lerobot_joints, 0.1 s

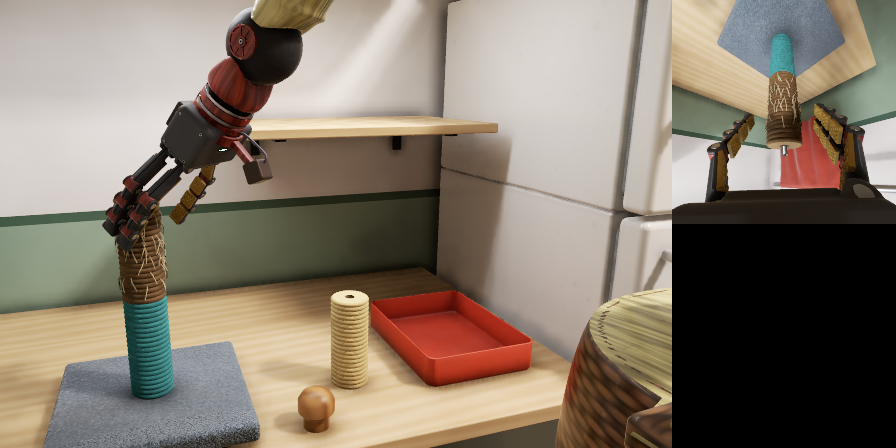R joints -43 5 38 96 4 -1 -4, 529 471 277, 47 44 -77, -69 73 0, 96. Torso joints 317. Camera -212 513 445, 90 -36 -24, -38 -93 0
{"j1.pos": -43.3, "j2.pos": 5.4, "j3.pos": 38.4, "j4.pos": 96.5, "j5.pos": 4.3, "j6.pos": -0.6, "j7.pos": -4.3, "grip.pos": 73, "t1.pos": 317.3}

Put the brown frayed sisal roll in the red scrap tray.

{"j1.pos": -43.3, "j2.pos": 9.2, "j3.pos": 39.8, "j4.pos": 92.8, "j5.pos": 1.6, "j6.pos": -3.1, "j7.pos": -1.7, "grip.pos": 56, "t1.pos": 317.3}
